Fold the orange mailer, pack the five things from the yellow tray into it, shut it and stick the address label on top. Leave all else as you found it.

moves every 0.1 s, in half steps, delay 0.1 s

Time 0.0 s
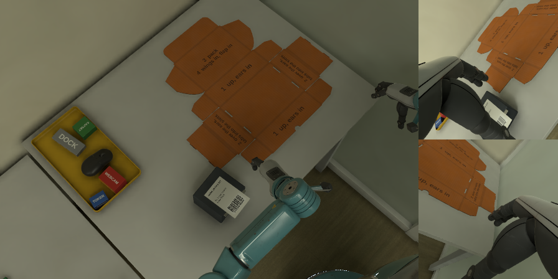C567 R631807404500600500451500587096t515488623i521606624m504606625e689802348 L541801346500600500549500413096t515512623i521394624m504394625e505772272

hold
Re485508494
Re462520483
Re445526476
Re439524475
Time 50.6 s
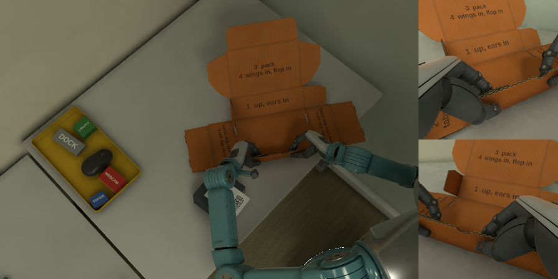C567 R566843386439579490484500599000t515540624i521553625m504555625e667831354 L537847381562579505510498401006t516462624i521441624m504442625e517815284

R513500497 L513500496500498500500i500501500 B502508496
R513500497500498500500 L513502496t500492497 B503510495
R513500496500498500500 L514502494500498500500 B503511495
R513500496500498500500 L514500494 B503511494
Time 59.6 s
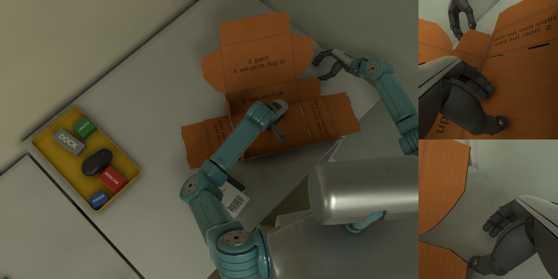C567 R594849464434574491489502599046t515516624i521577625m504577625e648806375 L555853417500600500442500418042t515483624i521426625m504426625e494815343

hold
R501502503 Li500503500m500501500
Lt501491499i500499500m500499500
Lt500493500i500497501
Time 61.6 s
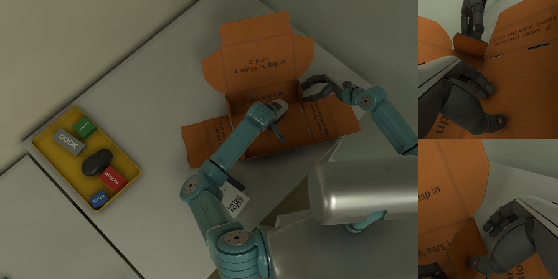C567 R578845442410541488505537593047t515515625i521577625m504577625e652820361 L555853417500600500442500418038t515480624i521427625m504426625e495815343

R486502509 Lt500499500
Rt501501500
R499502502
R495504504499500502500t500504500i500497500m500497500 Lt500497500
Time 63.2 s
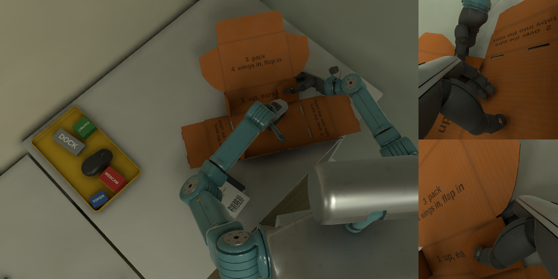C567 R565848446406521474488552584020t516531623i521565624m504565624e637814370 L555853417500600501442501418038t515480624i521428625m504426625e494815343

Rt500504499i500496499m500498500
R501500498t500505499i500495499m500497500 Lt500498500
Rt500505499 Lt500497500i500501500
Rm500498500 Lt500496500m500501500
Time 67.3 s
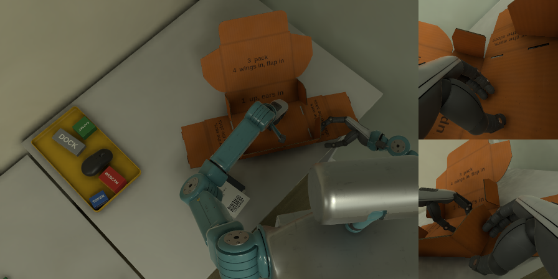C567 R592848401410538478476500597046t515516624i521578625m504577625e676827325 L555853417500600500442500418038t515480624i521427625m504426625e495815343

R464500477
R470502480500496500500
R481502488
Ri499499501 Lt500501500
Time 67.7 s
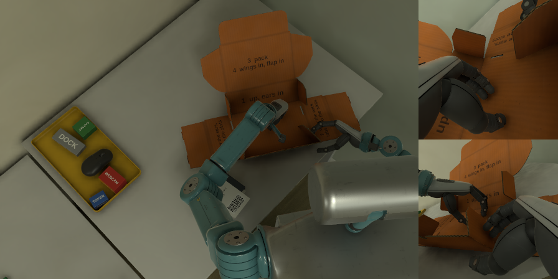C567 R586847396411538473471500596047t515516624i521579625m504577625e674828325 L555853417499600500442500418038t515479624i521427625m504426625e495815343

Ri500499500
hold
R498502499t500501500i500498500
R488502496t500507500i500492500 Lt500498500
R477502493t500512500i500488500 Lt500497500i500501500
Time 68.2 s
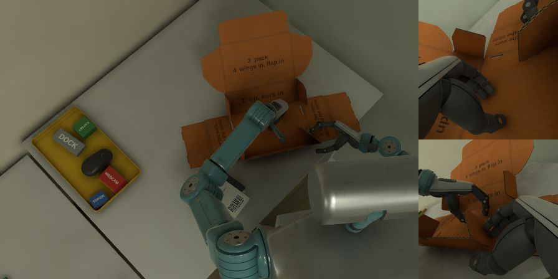C567 R585847396411538473471500596045t515517624i521577625m504577625e674828325 L555853417500600500442500418038t515480624i521427625m504426625e495815343

R471500492t500511500i500501500
R471500492t500510500i500505500
R474500493t500504500i500499500
R480502494t500500499i500491499m500498499
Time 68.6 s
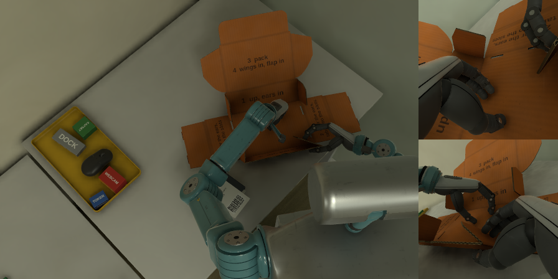C567 R579847394411538473471500596032t515530624i521575626m504578625e671829325 L555853417500600500442500418038t515480624i521427625m504426625e495815343

R489502499t500500499i500490499m500497500 Lt500498500
R495502502t501502499i500492499m500496500
R497502505
R498500508t501503499i500496499m500498499
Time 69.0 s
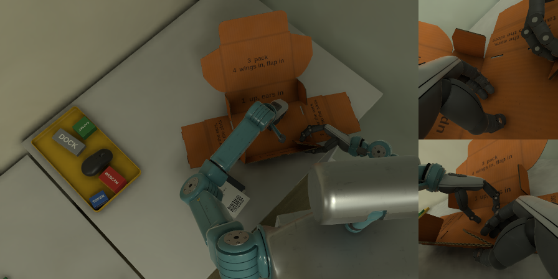C567 R577848393411538473471500596025t515530623i521565625m504574625e670830326 L555853417500600500442500418038t515480624i521427625m504426625e495815343

R498500508t500502500i500498500m500499500
R498502508m500499500
R499502506t500502500
Rt500504499i500498500m500498500
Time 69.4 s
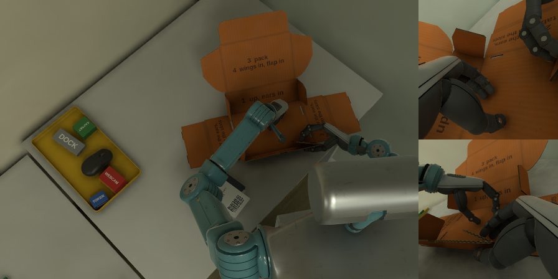C567 R577847395411538473471500596023t515530624i521563625m504573625e670830327 L555853417500600500442500418038t515480624i521427625m504426625e495815343

Rt500505499
Rm500498500
Rt500505499i500498499
Ri500497499m500499500
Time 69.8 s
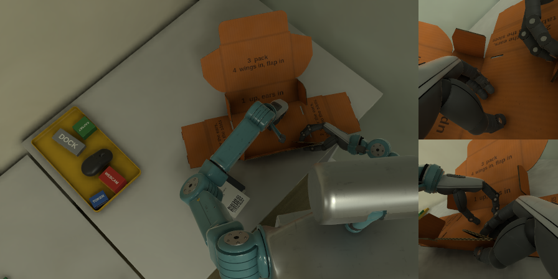C567 R577847395411538473471500596019t516532623i521562625m504571625e670830327 L555853417500600500442500418038t515480624i521427625m504426625e495815343

Ri500497499m500499500
Rt500504499
Rt500505499m500499500
Ri500497500
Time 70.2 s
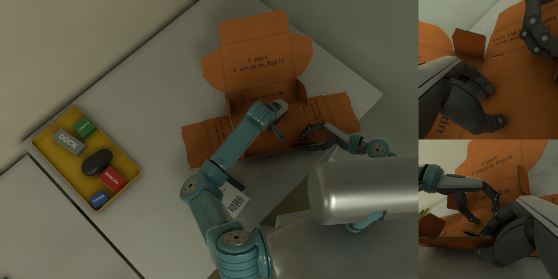C567 R577847395411538473471500596017t516533623i521561624m504570625e670830327 L555853417500600500442500418038t515480624i521427625m504426625e495815343

Rm500499500
Rt499504499i500497499m500499500
Rt499505499i500497499m500498500
hold
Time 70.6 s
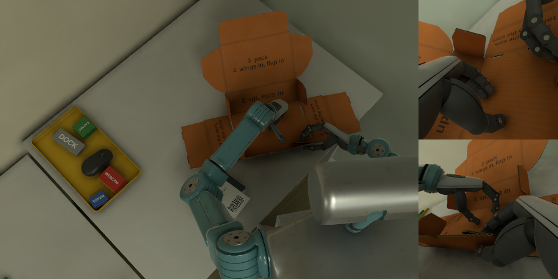C567 R577847395411538473471500596014t515535623i521559624m504569625e670830327 L555853417500600500442500418038t515480624i521427625m504426625e495815343

Rt500505499
Rt500505499i499497500m500498500
Rt500506498i499496499 L496516495i500500501
L489488495501496498500t500504502i500495502m500494502
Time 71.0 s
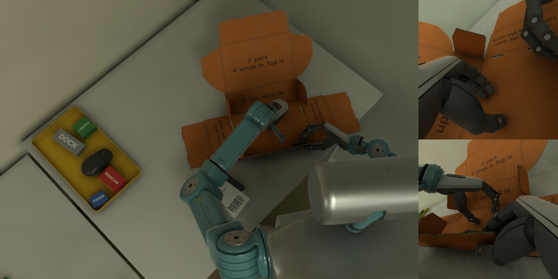C567 R577847395411538473471500596011t515537623i521558625m504566625e670830327 L555853417500600500442500418038t515480624i521427625m504426625e494815343

Rt500507498i500495498m500498499 L480452490502494496500t500517502i500482502m500481502
Rt500508498 L456418489509484491500t500529500i500473500m500475502
Rt500507498i500495499 L427410485514470485500t501526498i500474497m500476499
R496502495500502500500t500502500i500498500m500501501 L405418474513464471500t500518497m500484498
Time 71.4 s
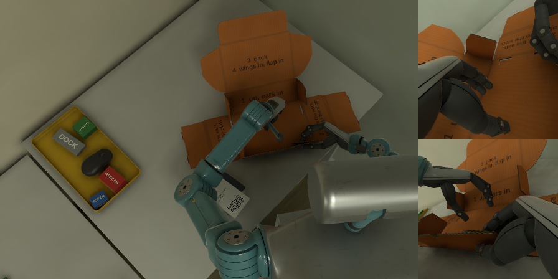C567 R577847395411537473471500596009t515537623i521558625m504564624e670830327 L548842415504600505450506414081t515501626i521403627m504405627e485814339

R491502491500504500500t500501500 L398426461512466455500i500495498
R486502484500506500500 L398438454512466441500t500503499
R483500480500508500500e498504481 L402448454512466434500
R482500477500508500500t500504499i500497499m500499500e496506478 L427468471500472430500
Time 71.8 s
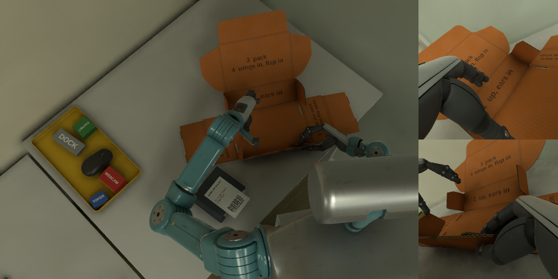C567 R575848393410538476474500597011t515536624i521558625m504566625e669830324 L528826408535592519480527406096t515512623i521398625m504394625e469817316

R483500480500508500500t501504499e490508475 L454488497486480427500
R487500486500506500500 L467504521473486425500
R491500491500504500500t501505499 L470512536469490425500
Rt501506498i499496499 L472518546467492424500
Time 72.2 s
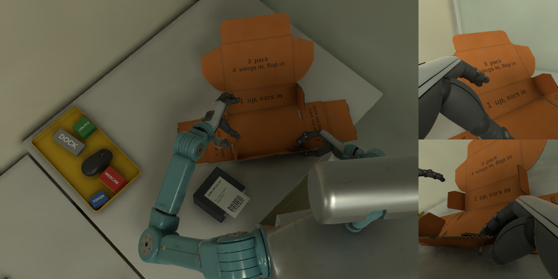C567 R572847389409538481480499598010t514537624i521558625m504565625e667832319 L520823408575564517507518402096t515512623i521399626m504394625e468819310

R499502497t501507498i499495499m500498499 L476518551468492427500
L486512536478494451500
R500500500t502507498i500494498 L497506514
hold
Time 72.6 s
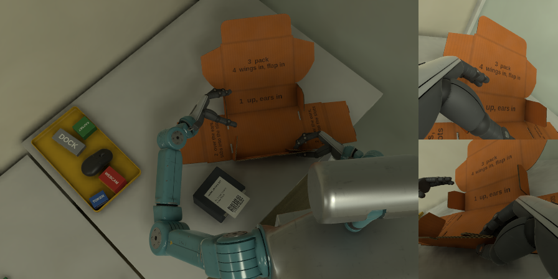C567 R571848389409537482480500598009t514537624i521558625m504565625e667832319 L516825416595529512514494401096t515512623i521399626m504394625e474822315

L500500500500500500500
hold
hold
hold
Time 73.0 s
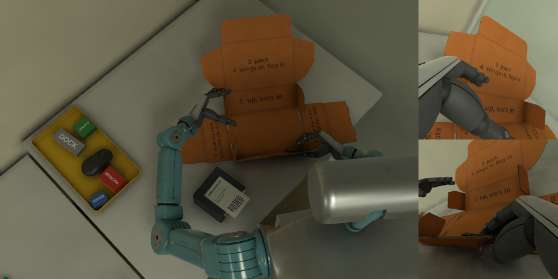C567 R571848389409538482480500598009t514537624i521557625m504564625e667832319 L516824416595529512514494401096t515512623i521399626m504394625e474822315

hold
hold
R501500498
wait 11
Rt503508497
hold
hold
hold
hold
hold
hold
hold
Rm500500501
hold
hold
hold
hold
hold
hold
hold
hold
hold
hold
Rt503508498m500499499
hold
hold
R500492500t502505499i499496499
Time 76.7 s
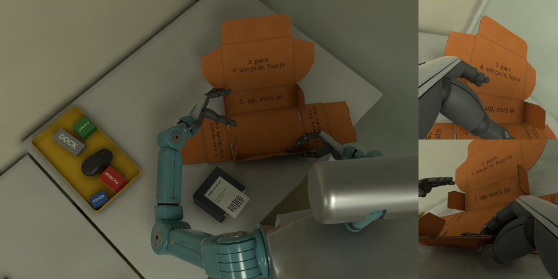C567 R572848389409537482480500598009t515537624i521557625m504565625e667832318 L516825416595529512514494401096t515512623i521399626m504394625e474822315

R504486502t500501500i500499500
R517488506t500499500i500501500m500501500
R531494509t500498500i500501500m500502501
R541496512i500502500m500503501
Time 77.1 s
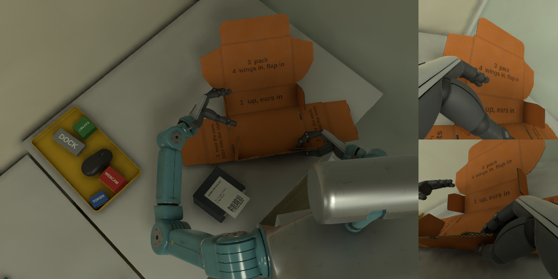C567 R575845390409538482480500598012t515535624i521559626m504565625e670831319 L516825416595529512514494401096t515512623i521399626m504394625e474822315

R546496515t500497499i500503499m500503500
R548496516500504500500t500492500i500510500m500507500
R547496513500510500500t501484500i500517499m500511500
R547496513500518500500t501485500i500517499m500508500
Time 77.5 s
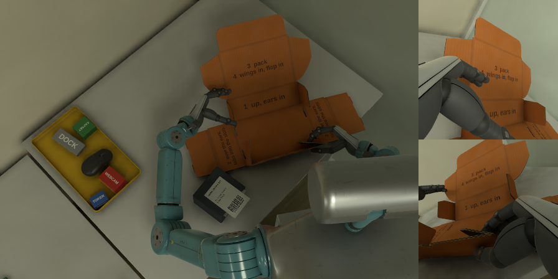C567 R585844393409538485483499599029t515527624i521569625m504573626e677826319 L516825416595529512514494401096t515512623i521399626m504394625e474822315

R546492515501520498500t500492500i500507500m500503500
R535472527515492483500i500500501m500498500
R522450541529460465500i500497501
R504440545535444457500
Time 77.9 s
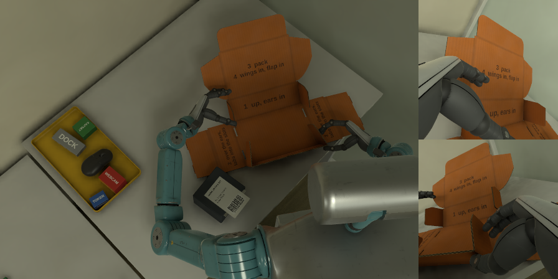C567 R593839399415550484477491597042t515518624i521576626m504575625e684820326 L516824416595529512514494401096t515512623i521399626m504394625e474822315

R483442541538442457500
R448438545539452455500i500499500
R416438554538464452500
R392452552539470450500
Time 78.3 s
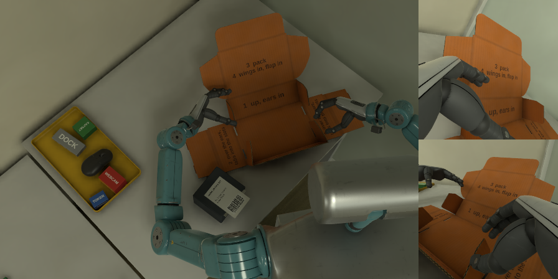C567 R584828408445580477440481578041t515519624i521574626m504574625e676813353 L516825416595529512514494401096t515512623i521399626m504394625e474822315

R381472542539472450500
R377506524536476447500
R380540510535480446500
R396560501526480457500
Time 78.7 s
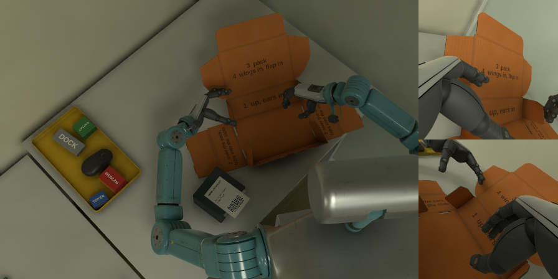C567 R560830415484598493421491560041t515519624i521574626m504574625e649807374 L516825416595529512514494401096t515512623i521399626m504394625e474822315

R417568495517482471500
R438576493508482484500
R454576492502484492500
R475568496499490497500
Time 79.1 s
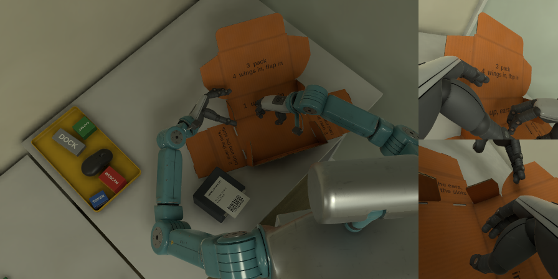C567 R547845414500600500413500549041t515519624i521574626m504574625e633808375 L516825416595529512514494401096t515512623i521399626m504394625e474822315

R490554497500494500500
R498544499
R498536499
R501522498
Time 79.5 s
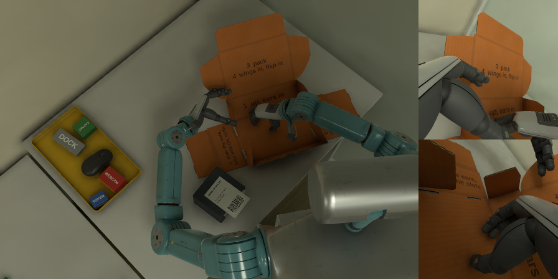C567 R545853414500600501411499546040t515518624i521572625m504573625e632810373 L516824416595529512514494401096t515512623i521399626m504394625e474822315

Ri500503500
R503522499498500499500t501501501m500502500
hold
Rt501502501i500503501
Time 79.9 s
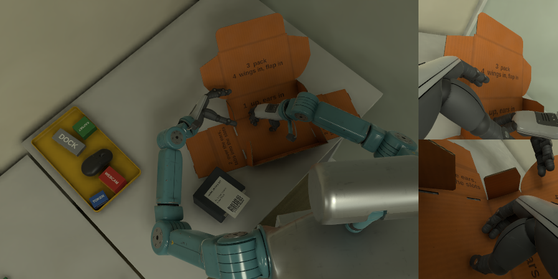C567 R545853414500600500411500546041t514518624i521574625m504574625e631810373 L516824416595529512514494401096t515512623i521399626m504394625e474822315

hold
hold
Rt501503500i500503500
Rm500499500
Rt502503500
Rt502503500i500503501
Rt502504500
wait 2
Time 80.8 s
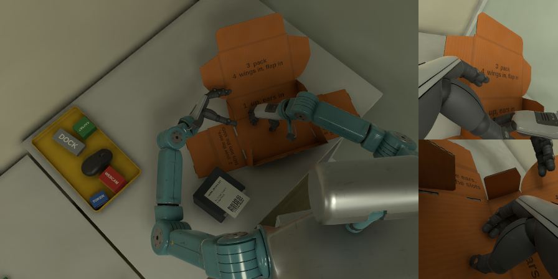C567 R545853414500600500411500546041t515518624i521574625m504574625e631810373 L516824416595529512514494401096t515512623i521399626m504394625e474822315

hold
hold
Rt502505500
hold
Rt503505500
hold
Rt503505500
hold
Rt503506500
Ri500502500
hold
hold
hold
Rt503506499
hold
hold
hold
Ri500501500
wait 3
Rt504507500
hold
Ri500500501
hold
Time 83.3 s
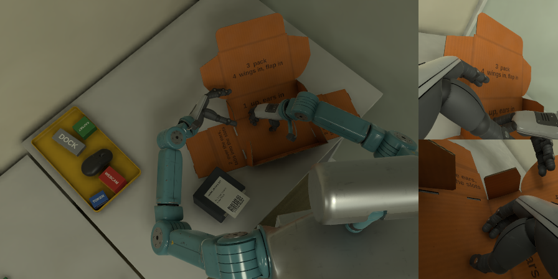C567 R545853414500600500411500546041t515518625i521575626m504574625e631810373 L516824416595529512514494401096t515512623i521399626m504394625e474822315

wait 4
Rt504508499i499500500
hold
hold
Rt503507499
hold
Ri500501500
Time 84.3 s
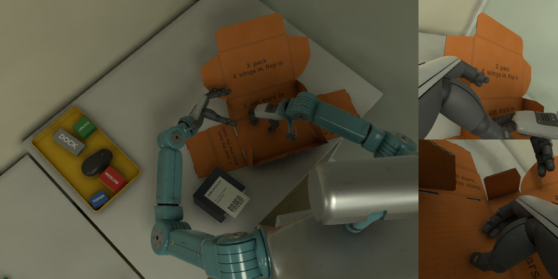C567 R545853414499600500411499546037t517522624i521574625m504574625e631810373 L516824416595529512514494401096t515512623i521399626m504394625e474822315

R505522498t501503500
hold
Rt500501501
Rt500499501
Rt499498501
Rt499497501
Rt499496501
Rt498496501i501501500
Rt498495501
Rt498494500
Rt498493500
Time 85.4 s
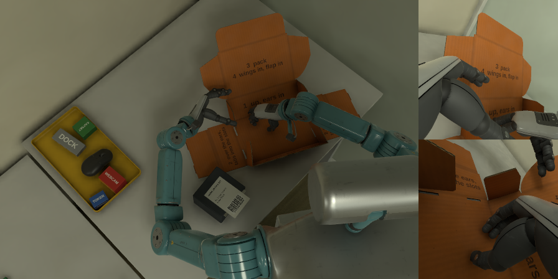C567 R544853414500600500411500546036t517523624i521574625m504574625e631810373 L516824416595529512514494401096t515512623i521399626m504394625e474822315

hold
R507512499t497492501 L508500484501498507500
R507492499i500502501 L527498448503492524500
R510482498t497492502m500501501 L545498417508488538500e472504418
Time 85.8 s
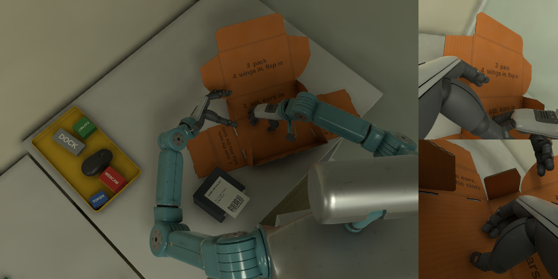C567 R545853414500600500411500546042t515518624i522575625m504574625e632810373 L518825412592537515518496402096t515512623i521399626m504394625e471822310

R514484498t499498500m500501500 L555500407511486544500e491510417
R521496499t501503500i500499500 L557508415513484549500e518522430
R522500500500498500500 L554516431514482557500e544536449
R518502500t501503499 L543522455514484552500
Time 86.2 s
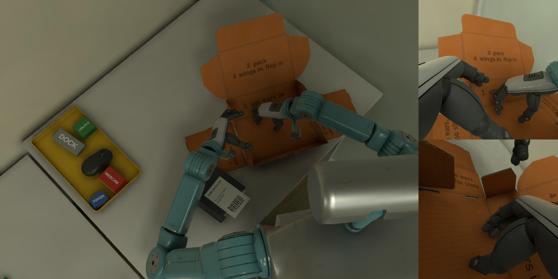C567 R549851414500600500411500546043t514517625i521575626m504575625e635810373 L530828394570565529528513405096t515512623i521399626m504394625e475827294

L532530485510488537500
L525542504505494521500
L523548512
L514540512499502502500
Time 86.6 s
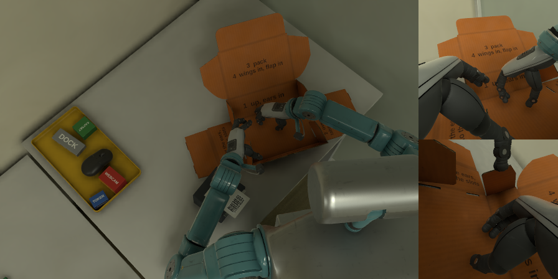C567 R550851414500600500411500545041t515519624i521575626m504575625e636810373 L535836393556575536530523407096t515512623i521399626m504394625e485833292

L493522510500506500500
R496502498 L472506506500512500500
R487500495 L460500508500516500500
R479500493 L457500509500518500500
